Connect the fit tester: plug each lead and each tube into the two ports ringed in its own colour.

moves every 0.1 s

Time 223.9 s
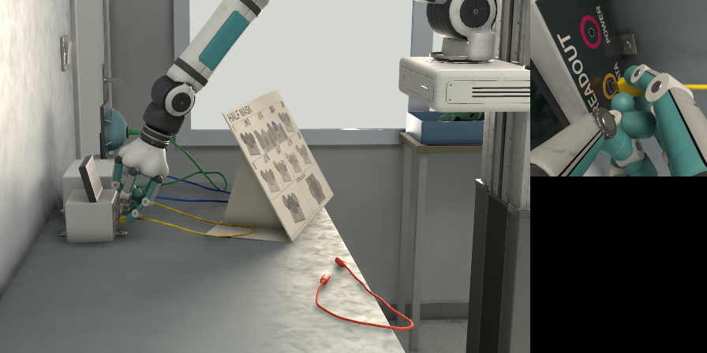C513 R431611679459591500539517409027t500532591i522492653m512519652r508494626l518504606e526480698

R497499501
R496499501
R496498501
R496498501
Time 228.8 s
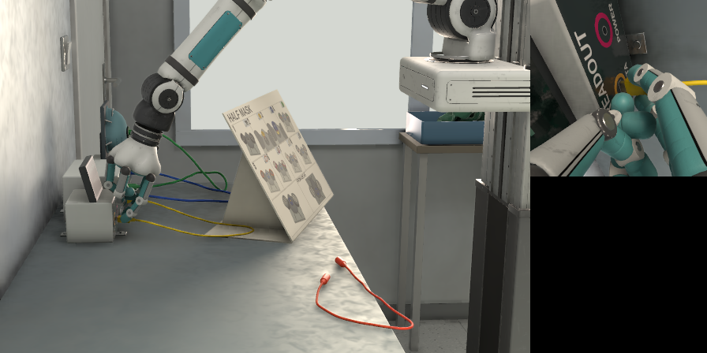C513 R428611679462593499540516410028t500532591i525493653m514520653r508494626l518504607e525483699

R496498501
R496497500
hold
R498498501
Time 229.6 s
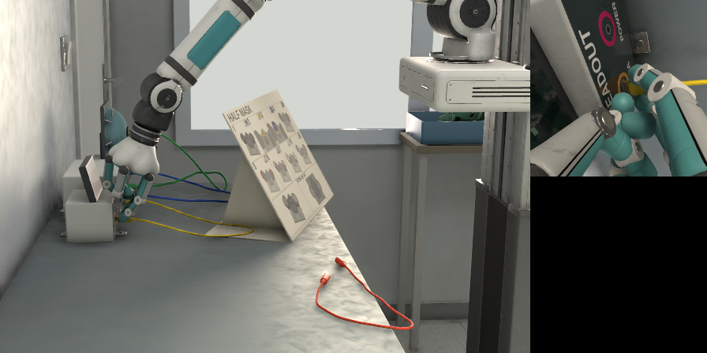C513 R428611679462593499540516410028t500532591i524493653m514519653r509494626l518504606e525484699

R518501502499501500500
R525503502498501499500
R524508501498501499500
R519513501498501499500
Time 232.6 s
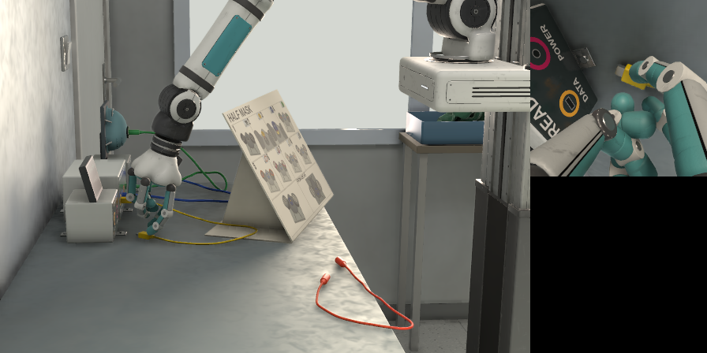C513 R440617679467594499533510406033t500531591i528491651m518526650r508494627l518503607e526481698

R506497500500514494500i506498499m504504499
R506499500499515494500i506498499m502502499
R506500500499516493500t500497510i505498499m500501498
R506501501499516493500i503499499m499499498
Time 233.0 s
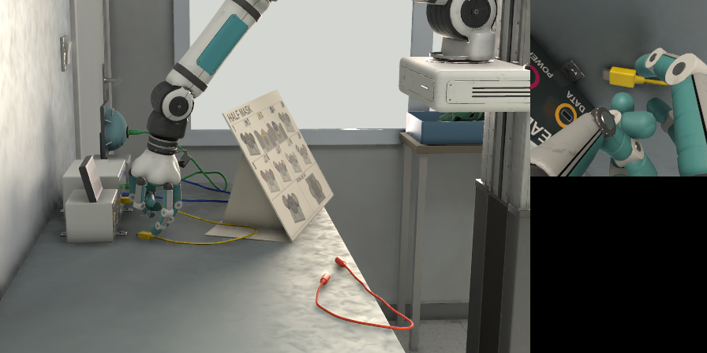C513 R443617679478597505509507401036t500531591i536488650m521529648r509493626l518503606e526483697

R506501501498515494500i500500498m499499498
R505500501498513495500i498501498
R504499501498510496500i498501498
R504500501499507497500i498501499
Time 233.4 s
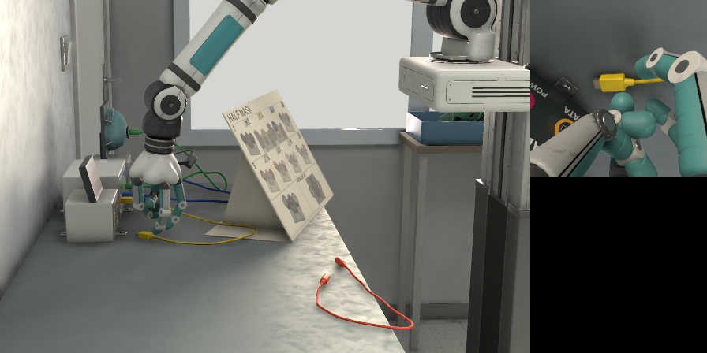C513 R445618679486599505492504400036t500531591i534489648m520528647r509493627l518503607e525485696

R503500501499504498500t500496509i499500499
R502499501500502499500i499500499
R501499502500501500500
R501499501
hold
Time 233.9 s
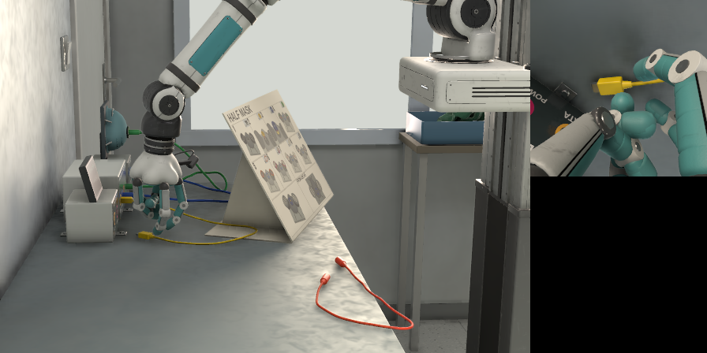C513 R445618679487599506489504401035t500531591i533489647m520528647r509493626l518503606e525485696

Rt500497509i495502501m496495500
Rm497495501
Rt500497509i495502501m497495501r503491490
Ri493502500m496494500
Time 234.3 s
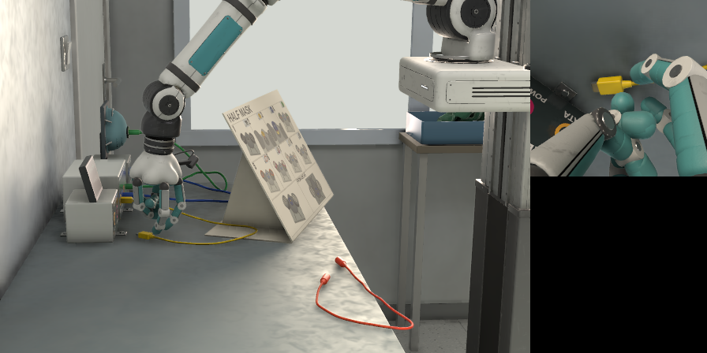C513 R445618679487599506489504401032t500531591i528491648m518524648r509493627l518503607e525485696

Ri492502499m495494499
Rt500497509i494502499
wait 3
Rt500497509
hold
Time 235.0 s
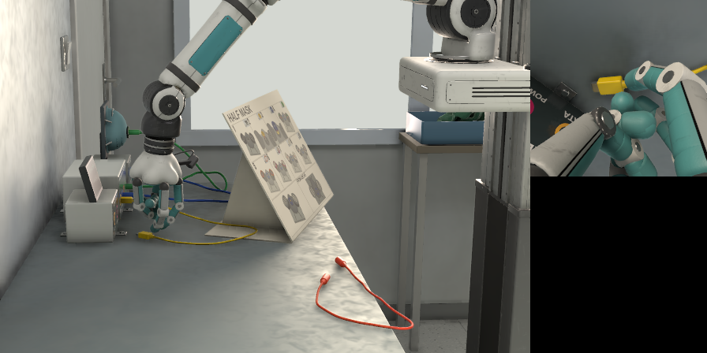C513 R445618679487599506489504401028t500531592i522493647m513518647r509493627l518503606e525485696

hold
R500500501500502499500
R499502502499503499500
R498506503499505499500
R496507503499506498500
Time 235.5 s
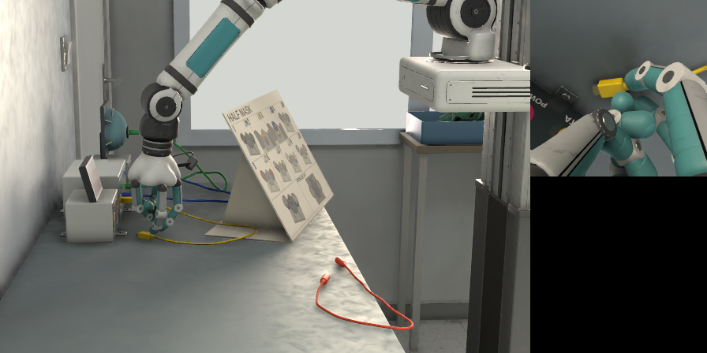C513 R444619679489599505485504401028t500532591i522493647m513518647r509493627l518503607e524488697

R497508502499505498500
R498507502
R500505501
hold
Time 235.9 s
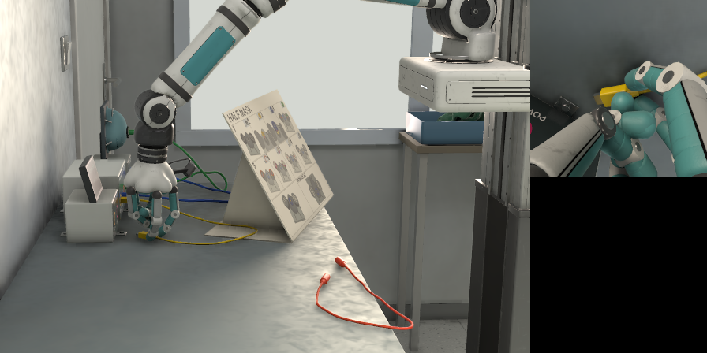C513 R443623680491599505480503402028t500532592i522493647m513518647r509493627l518503606e523492697

hold
hold
Ri494502500m497495500
hold
Rm497495500
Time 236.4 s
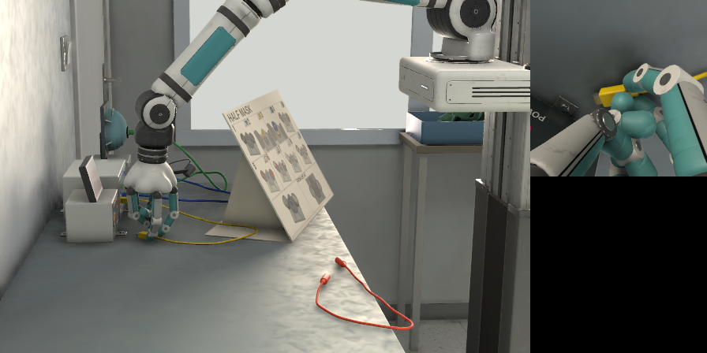C513 R443623680491599505481503402026t500532591i520494647m512517647r509493627l518503607e523492697

Rm497495500
Rm497495500
Ri498501500m497495500
Rm496494499
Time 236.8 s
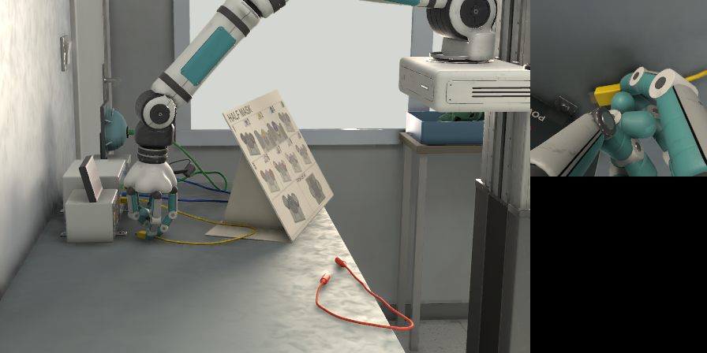C513 R443623680491599505481503402022t500532592i516494647m508512648r509493627l518503606e523492697

Rm497494498
Rm498495498
Rm500497499
Rm501498500
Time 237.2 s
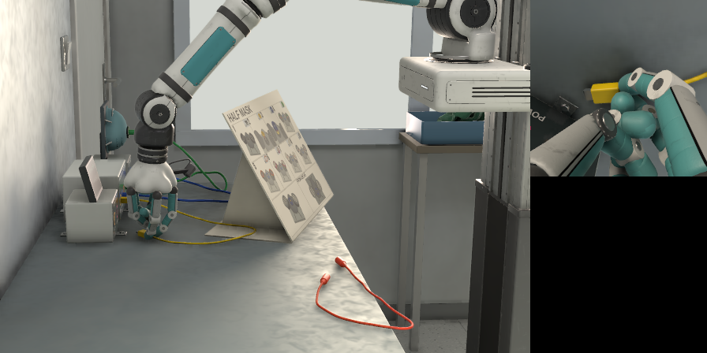C513 R443623680491599505481503402020t500531591i515494647m506509647r509493627l518503607e523492697

hold
Ri495503500m500498498
Ri495504500m505503501
hold
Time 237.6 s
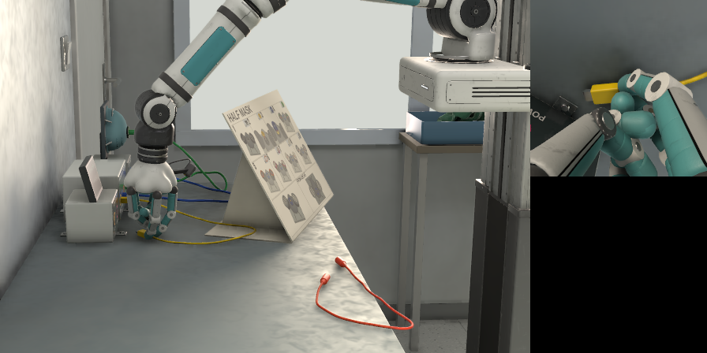C513 R443623680491599505481503402020t500532592i514494648m506509647r509493627l518503607e523492697

Rm506503500
Rm506503500
Rm506503500
Rm502501500
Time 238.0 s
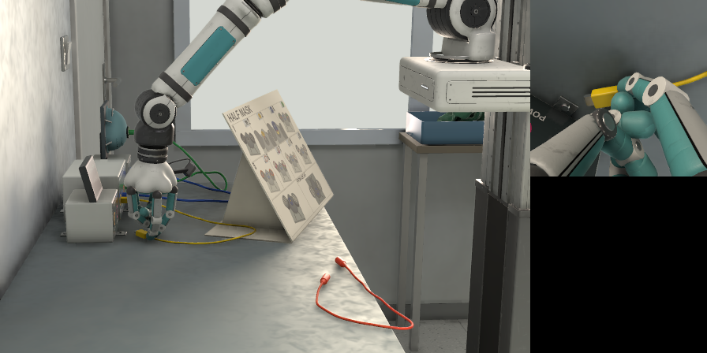C513 R443622680491599505481503402024t500531591i512496648m511513647r509493627l518503607e523492697

Rm498499500
Rm496498500
hold
Rm497498499
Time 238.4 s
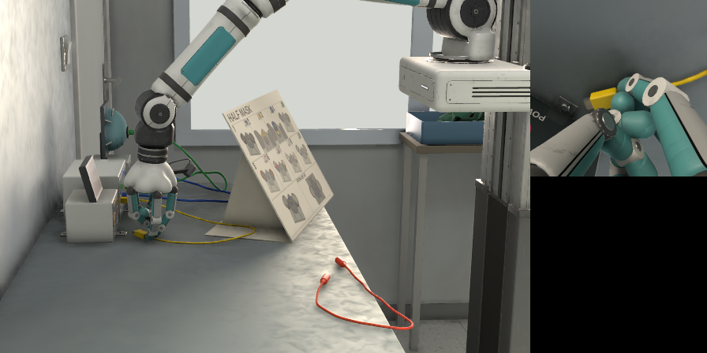C513 R443623680491599505481503402024t500532591i512496648m510513647r509493627l518503607e523492697

Ri498501499
hold
hold
hold
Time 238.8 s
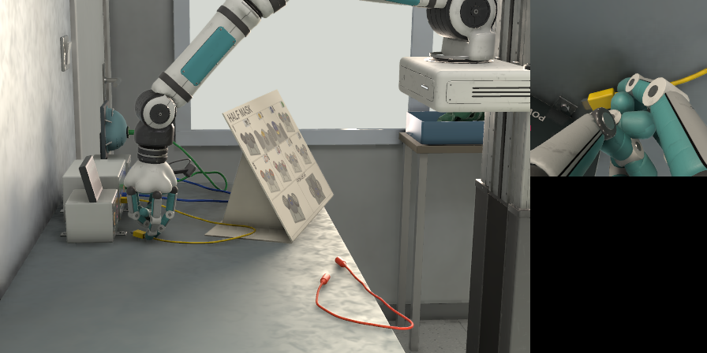C513 R443623680491599505481503402022t500531591i511497648m508512647r509493627l518503607e523492697

Ri506498501m504505500
hold
hold
Ri505497500m503503500
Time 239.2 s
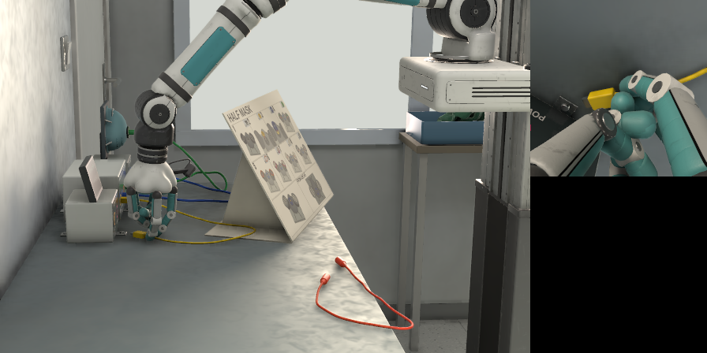C513 R443623680491599505481503402026t500532591i514496648m512516647r509493627l518503607e523492697

Ri505497500m502502500
Ri505497500
Ri505497500
Ri505498500
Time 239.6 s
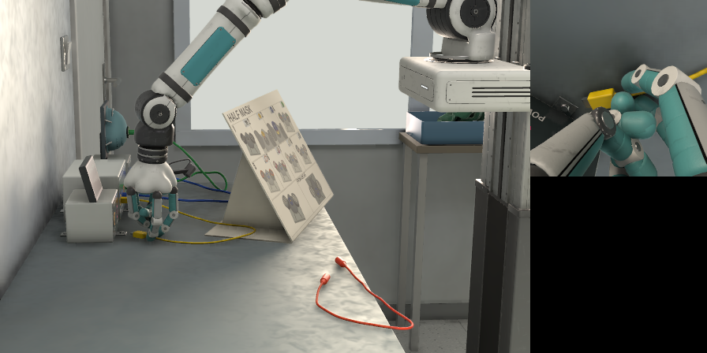C513 R443623680491599505481503402028t500532591i519493647m513518647r509493627l518503606e523492697

Ri506499499
Ri506500500
Rt500496509i504500500
Ri500500501
Ri497501501
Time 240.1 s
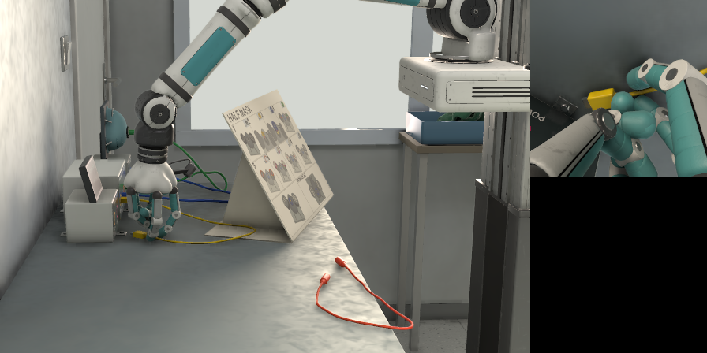C513 R443623680491599505481503402027t500531591i524493646m513518647r509493627l518503607e523492697

R498498502500501501500t500497509i494501500
R495499503i494501500
R494499504t500497509i496501500
R496499503500501501500i501500500
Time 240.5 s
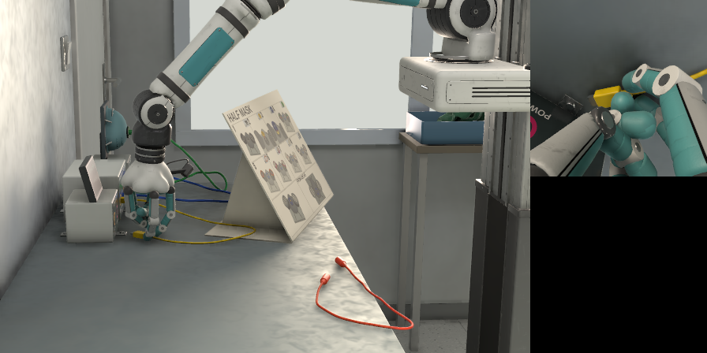C513 R441623681490599505480503402028t500531591i518494647m513518647r509493627l518503606e522493697

R499499502
R500500501i503499500
Rt500497509
Ri502499500
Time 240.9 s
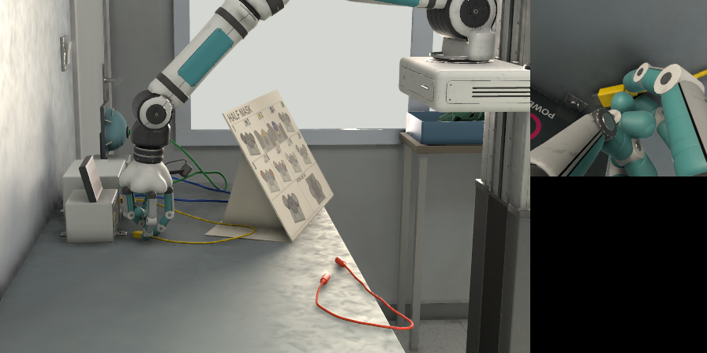C513 R441623681489599506479503402027t500531591i520493647m513518646r509493627l518503607e522494697

Ri504499500
hold
Ri495502500m496496500
Ri495502500
hold
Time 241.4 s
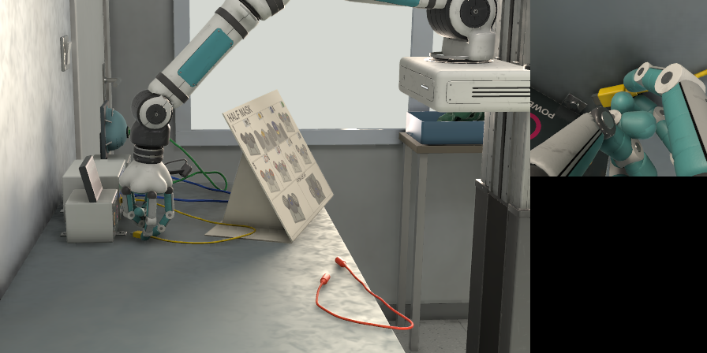C513 R441623681490599506479503402025t500531591i519494646m511516647r509493627l518503606e522494697

Rt500497509m498497500
Ri498501500m498498500
Rt500497509m498498500
hold
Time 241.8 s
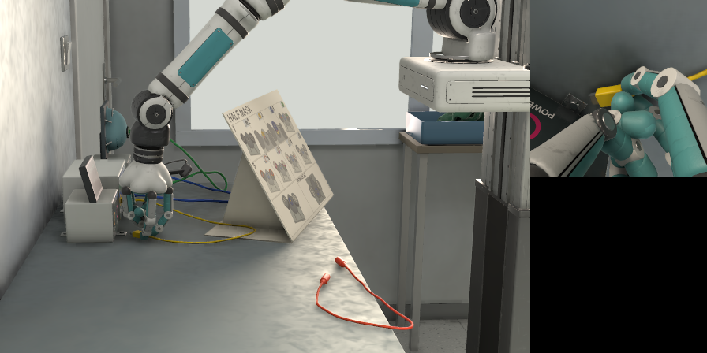C513 R441623681490599506479503402023t500532591i516495646m509513647r509493627l518503607e522494697

hold
hold
hold
hold
R501498501m499498500
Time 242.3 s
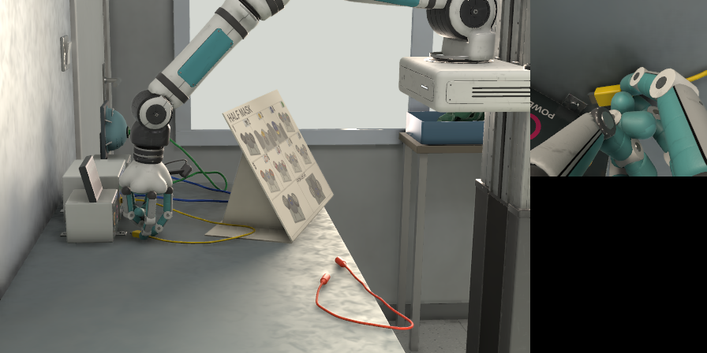C513 R441623681489599506479503402023t500531591i516495646m508513647r509493627l518503606e522494697

Rt500497509
R501498501i499501500m497497500
Rt500497509i498501500m497497499
R501498501i497502500m497497499
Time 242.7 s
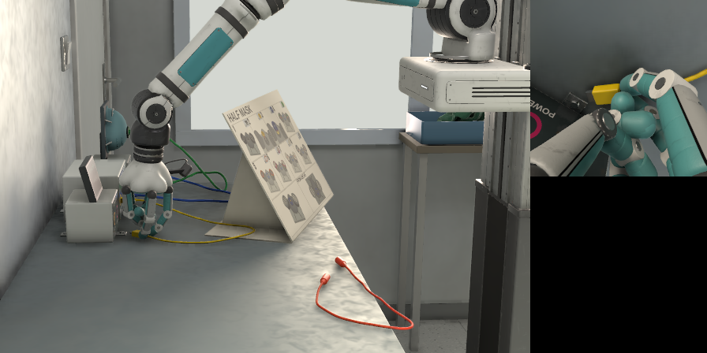C513 R441622681489599506479503402021t500532591i515495647m505511647r509493627l518503607e522493697

R501497501i497502500m498497499
R501496501i497502499m498497499
R501495501i497501500
R501495501
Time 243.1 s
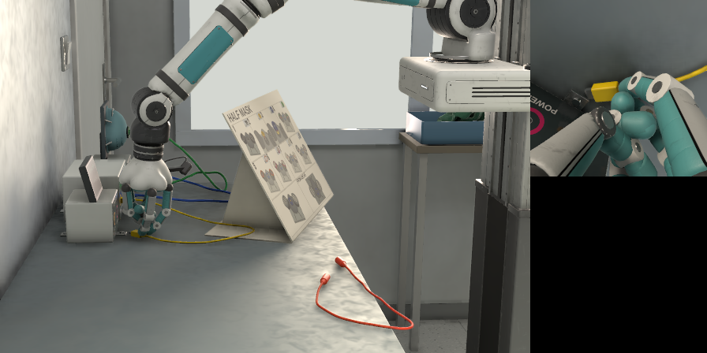C513 R440621681489599506479503402019t500531591i513496647m503508646r509493627l518503606e523493698

Ri498501500m499499500
Rt500497509
hold
Rt500497509
Ri505498500m505503501
hold
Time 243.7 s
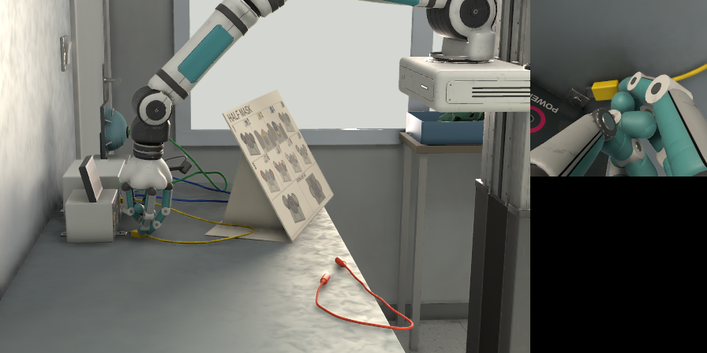C513 R440621681489599506479503402019t500532591i513497647m503508646r509493627l518503606e523492698

Ri505497500m505503501
Ri505498500m504504501
Ri505498500m504504500
Rm504505501
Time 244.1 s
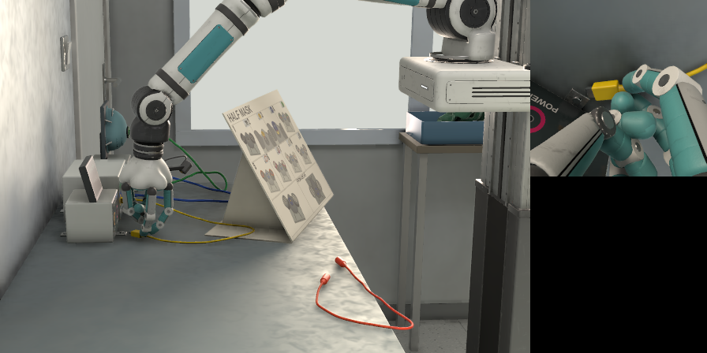C513 R440621681489599506479503402023t500531591i519494647m509513647r509493627l518503606e523492698

Rm504505500
Rm503505500
hold
Rm501502499
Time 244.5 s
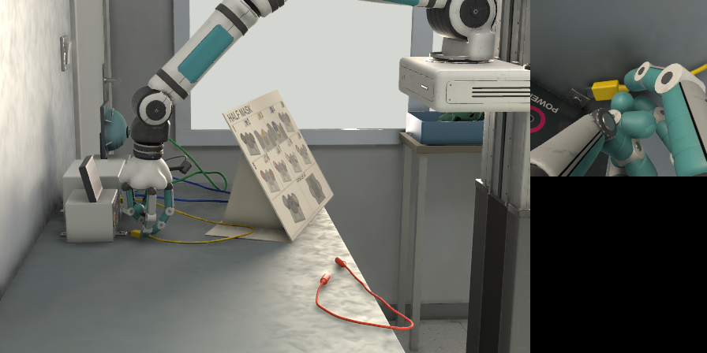C513 R440621681489599506479503402027t500531591i521493647m512517647r509493627l518503606e523492698

hold
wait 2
R504495500
R506490497
R510484492500501500500
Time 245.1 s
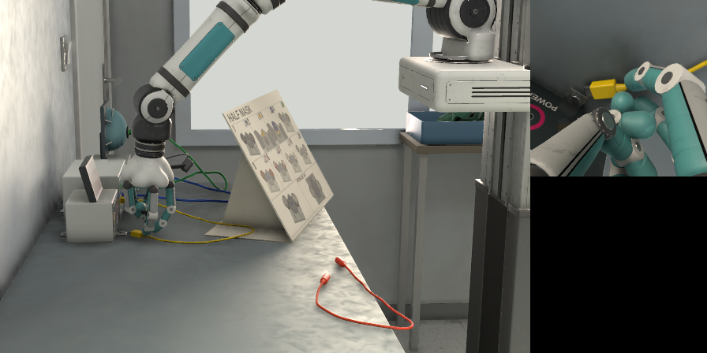C513 R441619680489599506479503402028t500531591i521493647m513518646r509493627l518503606e523490697

R516482487500503500500
R524484479500508500500
R532489472501514500500
R538493465501519500500
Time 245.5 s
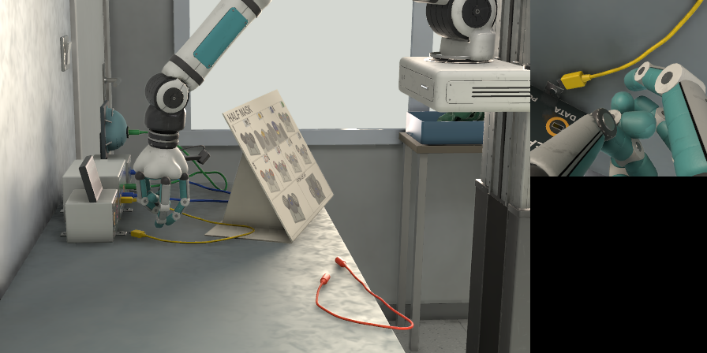C513 R451613671490599507467504406028t500532591i521493647m513518646r509493627l518503606e528481692

R541494461500521501500
R543495461500522500500
R543495461500522500500
R544495462500522500500
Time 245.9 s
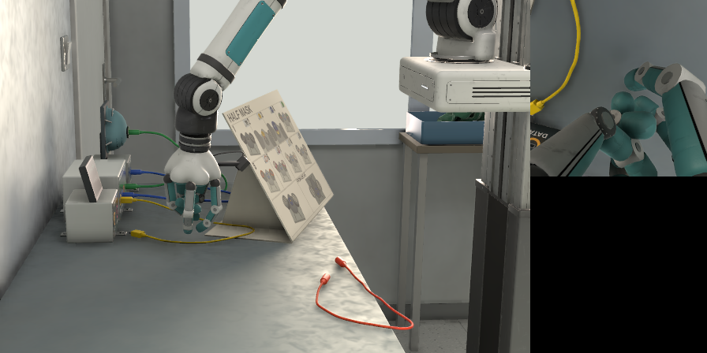C513 R467611656492599511443504418028t500531591i521493647m513518646r509493627l518503606e536475681

R545495463500522500500
R545494463500522500500
R545494463500522499500
R545494464500522499500
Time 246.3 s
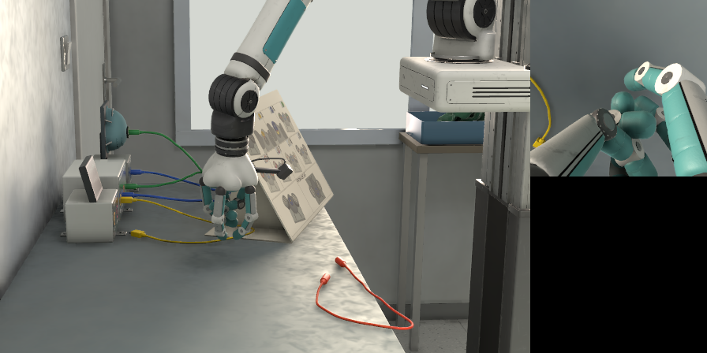C513 R488609637495599514417504444028t500532591i521493647m513518646r509493627l518503606e545471671

R545494465500522500500
R545494464500522500500
R545494464500521499500
R542494467500519499500
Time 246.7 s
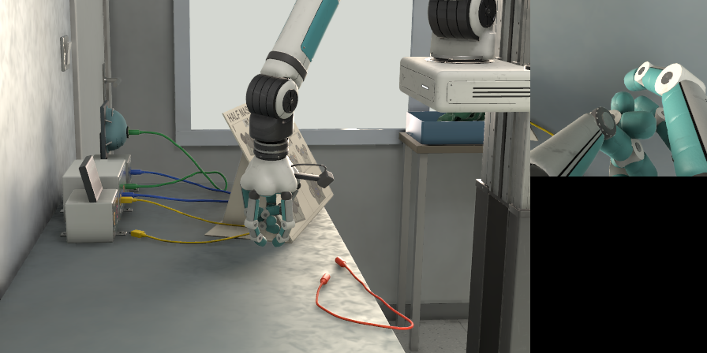C513 R507607621500599515404504474028t500532591i521493647m513518646r509493627l518503606e554469663

R538494470500518499500
R531495475500515500500
R524496481500512500500
R517497488499508499500
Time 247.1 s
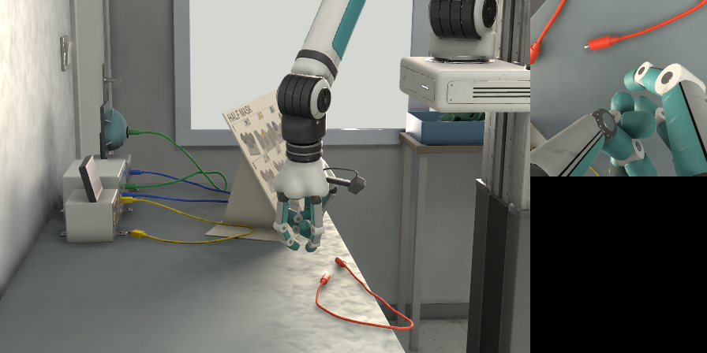C513 R521605610504599516400504496028t500531591i521493647m513518646r509493627l518503606e560469657

R511498492499505499500
R506498497
hold
hold
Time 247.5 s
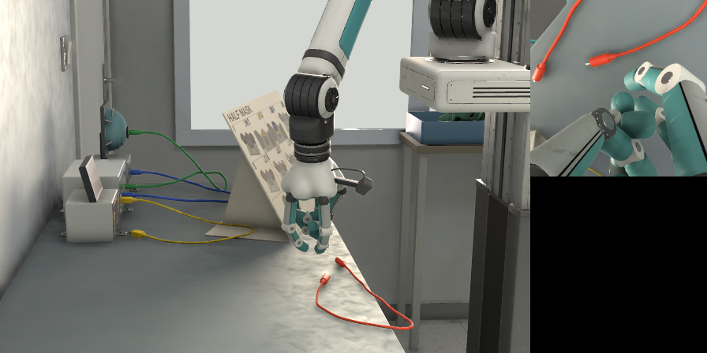C513 R524605608505599515400505501028t500532591i521493647m513518646r509493627l518503606e562469656

hold
R502503502
R504509504
R508516508500499501500
R510522510500498501500
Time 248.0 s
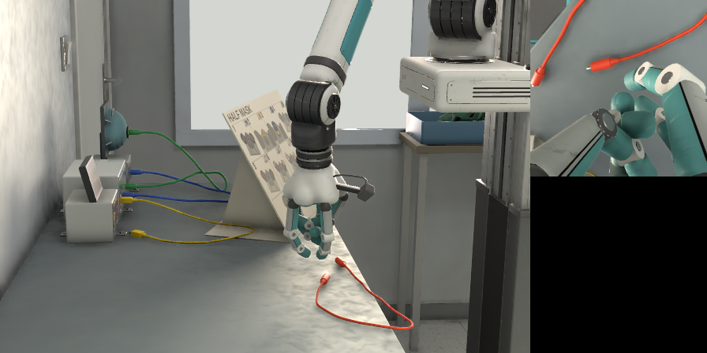C513 R525608608505599515400505500028t500531590i521493647m513518646r509493627l518503606e561470656

R510523510500498500500
R507521509
R505517507500499500500
R504513505
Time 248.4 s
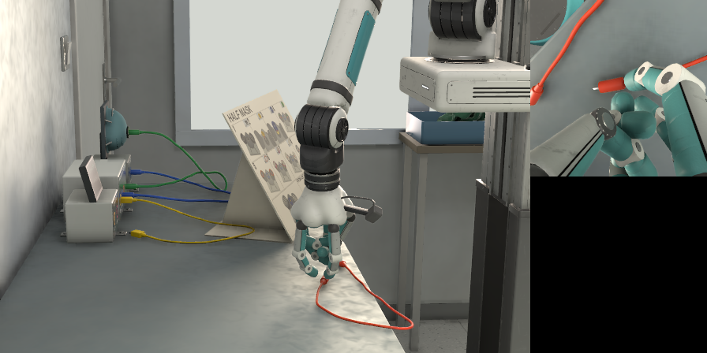C513 R528618612504599515400505498028t500532591i521493647m513518646r509493627l518503606e561475654

R503510504
R502508504
R501504502
hold
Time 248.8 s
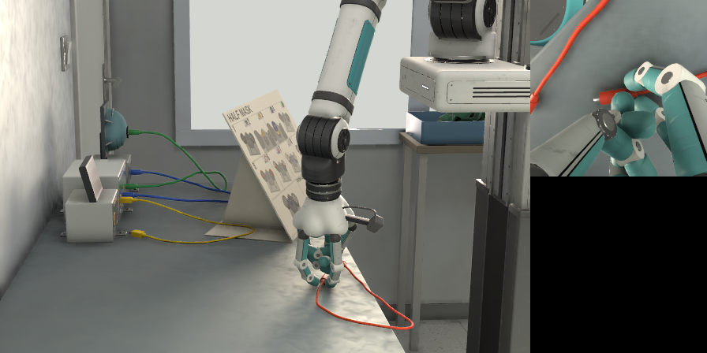C513 R529622613504599515400505498028t500531590i521493647m513518646r509493627l518503606e560477653

hold
Ri494502500m497495500
hold
Ri495502500m497495500
